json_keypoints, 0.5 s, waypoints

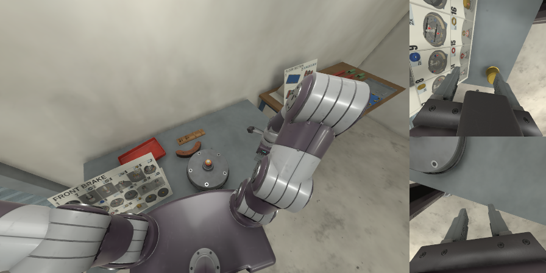R 261 -360 245, 0 0 -100, 71 -71 0, 42. L 139 404 159, 1 0 -100, -97 -25 -1, 71. Base. Camera 12 -18 847, 57 -15 -81, -25 -97 0
{"right": {"points": [260.8, -359.9, 365.4, 239.1, -338.3, 245.3, 282.9, -382.1, 245.5]}, "left": {"points": [138.0, 404.2, 279.0, 95.1, 392.2, 158.6, 183.4, 415.4, 159.4]}, "base": [0.0, 0.0, 0.000]}

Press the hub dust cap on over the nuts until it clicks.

{"right": {"points": [260.0, -359.1, 365.8, 238.3, -337.6, 245.7, 282.1, -381.4, 246.0]}, "left": {"points": [47.2, 449.5, 201.2, 9.9, 424.1, 81.0, 85.1, 475.9, 81.4]}}
